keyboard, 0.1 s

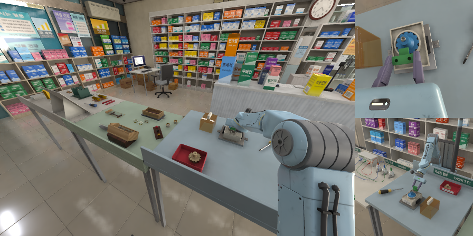R 383 434 596, 37 63 68, 88 0 -48, 43. Base. Camera 552, 0 53 85, 100 0 0

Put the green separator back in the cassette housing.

> x10
